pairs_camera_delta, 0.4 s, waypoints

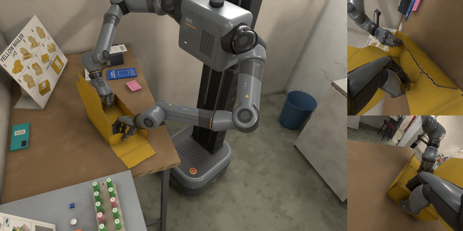R -335 -63 1289, -14 73 67, 63 59 -51, 11, tips 16 32 123, 25 60 124, 6 60 123, -14 43 54. L -230 90 1156, -48 77 43, 63 64 -44, 0, tips 16 -35 123, 24 -47 123, 6 -51 124, -14 -58 119. Base. Camera 1743, 5 -69 -72

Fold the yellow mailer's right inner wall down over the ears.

R: position x=-1 y=+7 z=+10 rotation rx=+0.5 ry=+1.1 rz=-0.9 grip=+10 thumb thumb_x=+1 thumb_y=-5 thumb_z=+0 index index_x=+0 index_y=+5 index_z=+0 middle middle_x=+0 middle_y=+5 middle_z=+1 ring ring_x=+0 ring_y=-2 ring_z=+12 | L: position x=-1 y=+4 z=+4 rotation rx=+0.3 ry=+0.4 rz=-0.4 thumb thumb_x=+5 thumb_y=-24 thumb_z=-10 index index_x=-1 index_y=+17 index_z=-10 middle middle_x=+0 middle_y=+11 middle_z=-6 ring ring_x=+0 ring_y=+0 ring_z=+0 | base forward=+0 left=+0 turn_left=+0.0
